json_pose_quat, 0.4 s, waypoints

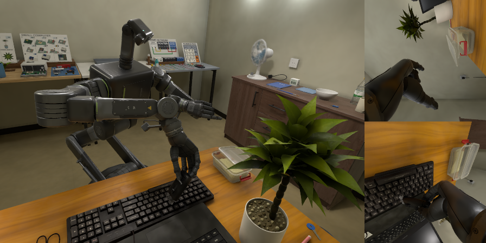R 619 -265 105, 51 -62 -60, 21 76 -61, 12, tips 17 32 124, 20 60 126, 4 59 125, -13 58 120, -27 56 110. L 555 102 165, 78 57 -24, -62 70 -35, 66, tips 15 8 124, 16 -102 125, 6 -43 74, -10 -40 66, -21 -39 60. Base. Camera 871 -685 535, -48 76 -43, 83 56 6
{"right": {"position": [0.619, -0.265, 0.105], "rotation": [0.287, 0.006, 0.893, -0.346], "gripper": 0.012, "thumb": [0.017, 0.032, 0.124], "index": [0.020, 0.060, 0.126], "middle": [0.004, 0.059, 0.125], "ring": [-0.013, 0.058, 0.120], "little": [-0.027, 0.056, 0.110]}, "left": {"position": [0.555, 0.102, 0.165], "rotation": [0.611, -0.379, 0.691, 0.080], "gripper": 0.066, "thumb": [0.015, 0.008, 0.124], "index": [0.016, -0.102, 0.125], "middle": [0.006, -0.043, 0.074], "ring": [-0.010, -0.040, 0.066], "little": [-0.021, -0.039, 0.060]}, "base": [0.000, 0.000, 0.000]}

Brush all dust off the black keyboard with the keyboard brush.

{"right": {"position": [0.560, -0.359, 0.103], "rotation": [0.276, -0.001, 0.892, -0.358], "gripper": 0.000, "thumb": [0.017, 0.059, 0.113], "index": [0.020, 0.041, 0.119], "middle": [0.005, 0.053, 0.122], "ring": [-0.013, 0.056, 0.119]}, "left": {"thumb": [0.015, 0.008, 0.125], "middle": [0.006, -0.043, 0.075], "little": [-0.021, -0.038, 0.059]}}
